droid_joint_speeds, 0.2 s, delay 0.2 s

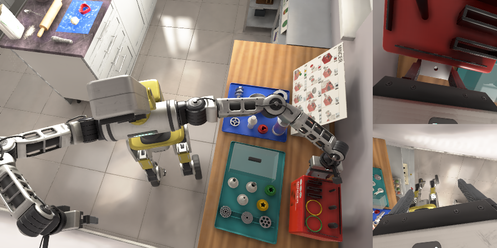R joints 149 41 -125 94 -49 97 -139, 403 -230 1261, 0 0 -100, 0 -100 0, 110. L joints 108 87 -126 48 -64 71 -64, 334 699 968, 23 -9 -97, -35 -94 0, 58. Torso joints 474. Base. Camera 497 192 2076, -43 -2 -90, 14 99 -9

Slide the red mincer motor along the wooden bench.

[0.00, 0.00, 0.00, 0.00, 0.00, 0.00, 0.00, 0.00, 0.07, 0.19, 0.12, 0.42, -0.34, -0.05, 0.57, 0.57, 0.000, 0.000, 0.000, 0.00]
